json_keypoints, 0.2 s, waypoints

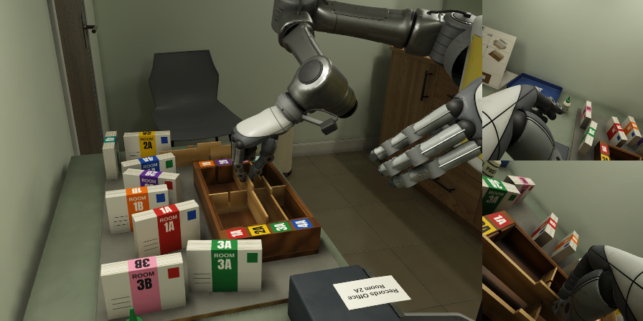R 583 24 93, 16 -19 -97, 96 25 11, 0, tips 18 45 134, 18 58 135, 7 48 68, -11 46 60. L 392 324 290, 45 -59 -67, -73 -68 10, 104, tips 9 10 133, 25 -112 135, 6 -113 135, -11 -113 131. Base. Camera 598 803 484, 0 -91 -42, -100 0 0
{"right": {"points": [563.9, 46.7, 209.6, 573.4, 21.6, 92.2, 592.6, 26.6, 94.4], "thumb": [17.6, 44.6, 133.6], "index": [17.7, 58.2, 134.8], "middle": [6.7, 48.4, 68.0], "ring": [-10.9, 46.3, 60.0]}, "left": {"points": [337.4, 394.2, 370.6, 347.1, 281.9, 296.4, 436.9, 365.9, 283.8], "thumb": [8.8, 9.9, 133.1], "index": [24.9, -112.4, 134.9], "middle": [6.5, -112.6, 135.3], "ring": [-11.4, -113.2, 131.3]}, "base": [0.0, 0.0, 0.000]}

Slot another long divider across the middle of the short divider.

{"right": {"points": [564.0, 46.6, 202.7, 573.5, 21.5, 85.3, 592.7, 26.6, 87.5], "thumb": [20.7, 71.7, 121.3], "index": [23.8, 30.4, 120.0], "middle": [6.7, 47.9, 68.4], "ring": [-10.9, 45.7, 60.3]}, "left": {"points": [337.4, 394.1, 370.6, 347.1, 281.7, 296.4, 436.9, 365.8, 283.9], "index": [24.9, -112.5, 134.8], "middle": [6.5, -112.5, 135.3]}}
